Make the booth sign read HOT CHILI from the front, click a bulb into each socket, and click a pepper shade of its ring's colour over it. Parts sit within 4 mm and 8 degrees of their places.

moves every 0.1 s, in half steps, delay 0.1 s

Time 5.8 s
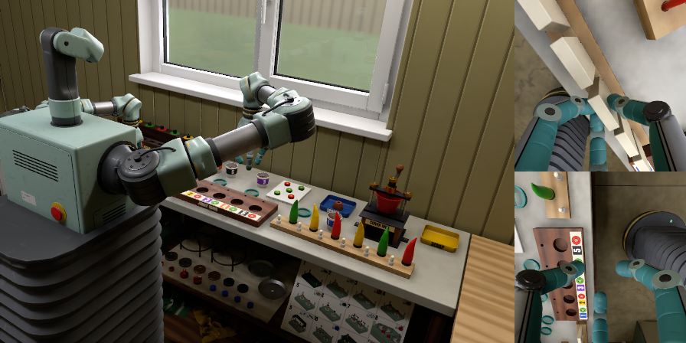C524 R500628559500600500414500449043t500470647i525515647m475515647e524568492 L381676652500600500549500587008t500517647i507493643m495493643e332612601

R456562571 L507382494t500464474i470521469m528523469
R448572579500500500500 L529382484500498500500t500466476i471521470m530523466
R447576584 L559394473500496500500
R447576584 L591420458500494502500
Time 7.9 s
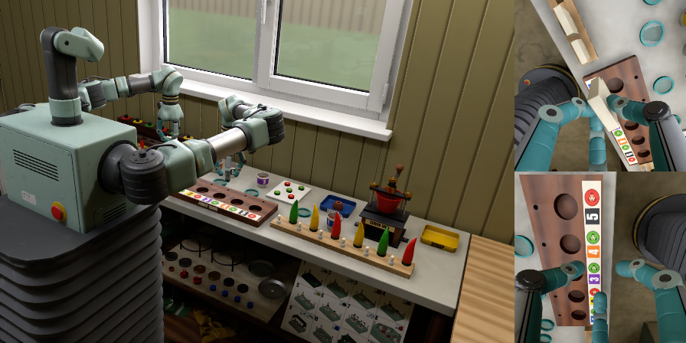C524 R483653587500600500414500449043t500470647i526515647m475515647e508584522 L424644635500600500540500592007t500516646i506493642m496493643e361595603

B513532525
B516541532
B519549538
B521556543
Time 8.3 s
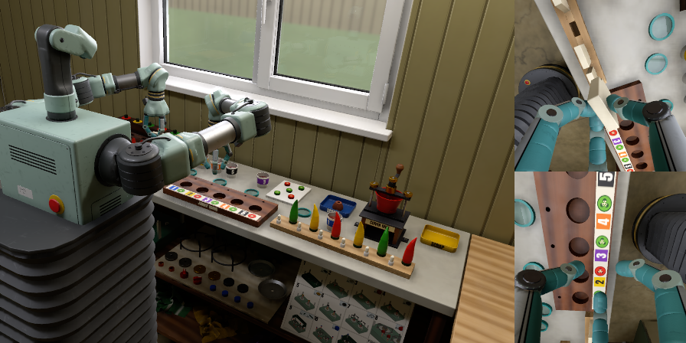C524 R464653606500600500418500443043t500470647i526515647m475515647e491584547 L401644649500600500532500595007t500516646i506493642m496493643e337595614

R497496497500500500500 B523561547
B523565551
B524567553
B525569554
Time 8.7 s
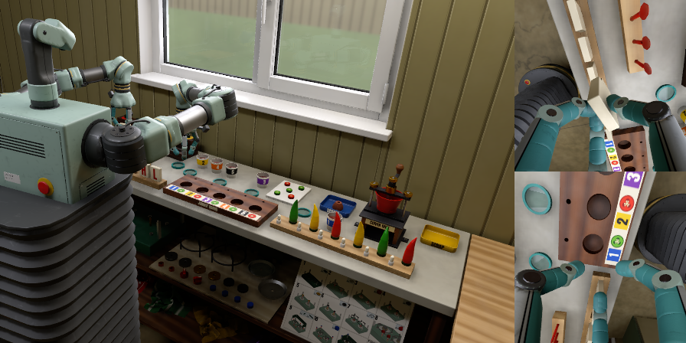C524 R428653635500600500427500432043t500470647i526515647m475515647e462584581 L360644669500600500519500598007t500516646i506493642m496493643e300595625

B525569553
R499496496 B524567552
B523563550
B522559546
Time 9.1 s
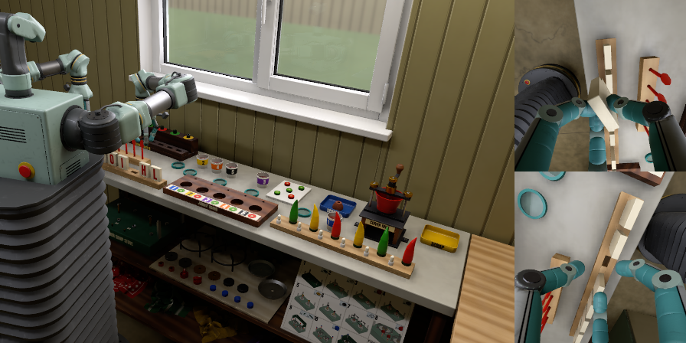C524 R383653661500600500438500422043t500470647i526515647m475515647e427584612 L311644685500600500504500600007t500516646i506493642m496493643e259595632

B520553541
B517546536
B514538530
B511529523
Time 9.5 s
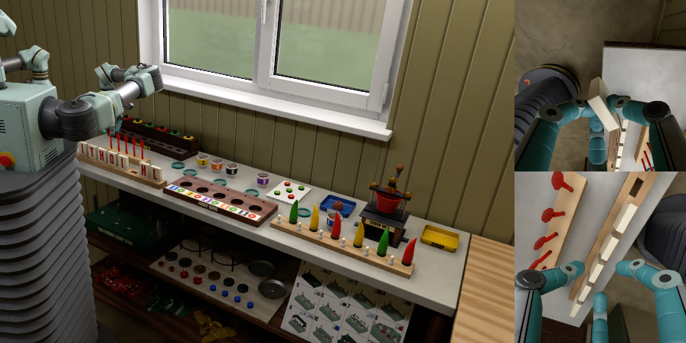C524 R347652675500600500447500415043t500470647i526515647m475515647e399584630 L273644691500600500493500600007t500516646i506493642m496493643e230595633

B508519515
B504510508
hold
hold
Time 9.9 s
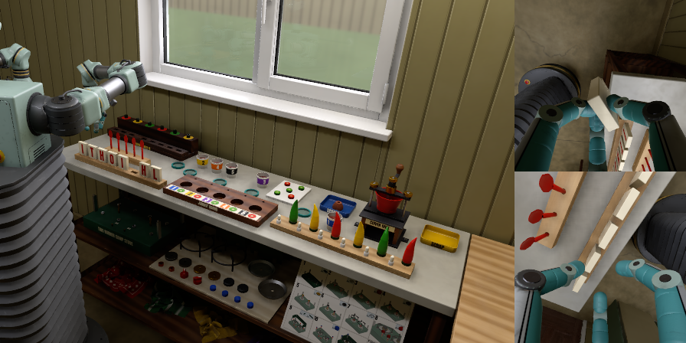C524 R335652679500600500451500413043t500470647i526515647m475515647e391584635 L260644692500600500489500599007t500516646i506493642m496493643e222594633

hold
hold
hold
R481510507 L498498499
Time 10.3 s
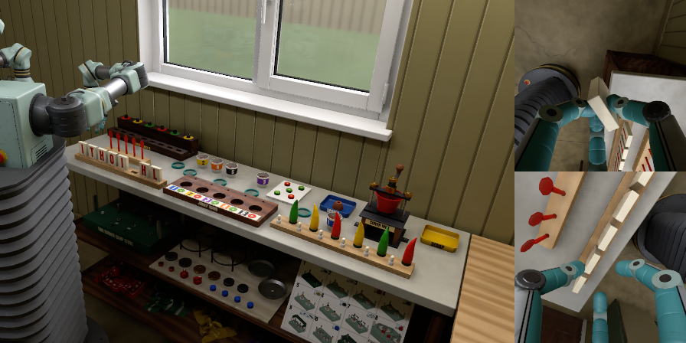C524 R336652679500600500450500413043t500470647i526515647m475515647e391584635 L261644691500600500489500599007t500516646i506493642m496493643e222595633

R467520515
R445536526
R429548537
R420556541
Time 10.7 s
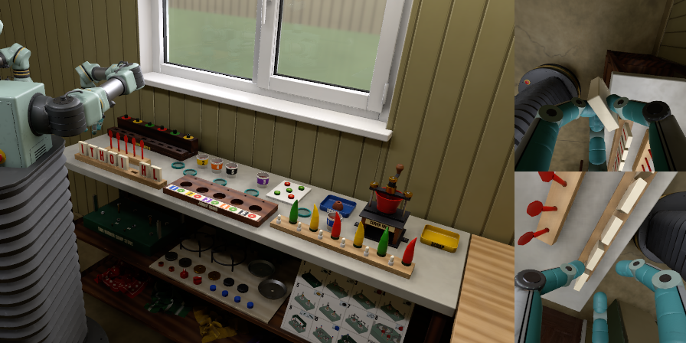C524 R330656682500600500450500413043t500470647i526515647m475515647e382587638 L261644692500600500489500599007t500516646i506493642m496493643e222595633

R417560540
R434558531
R454552520
R478536510
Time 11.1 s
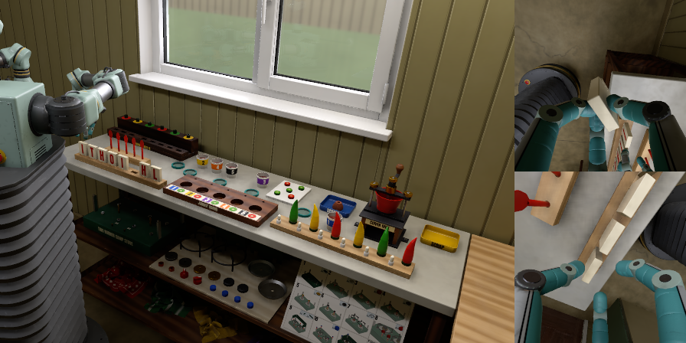C524 R319664688500600499450500413043t500470647i526515647m475515647e370593640 L260644692500600500489500599007t500516646i506493642m496493643e222594633

R492518502
hold
hold
hold
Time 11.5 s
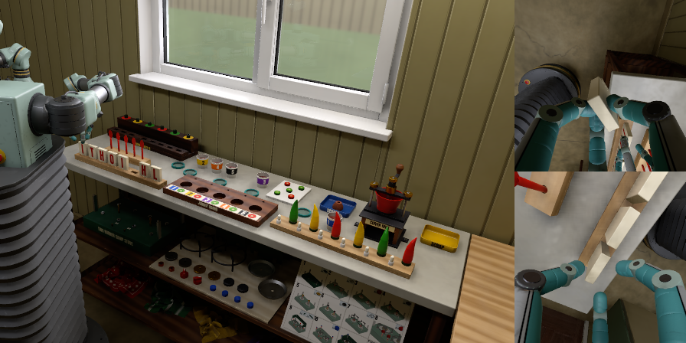C524 R316669689500600500450500413043t500470647i526515647m475515647e365597640 L260644692500600500489500599007t500516646i506493642m496493643e222594633

hold
R503506495t500506500i495497500m505497500
R505514495500498500500
R507526494t500506500i495497500m505497500
R505532495t500506500i495497500m505497500
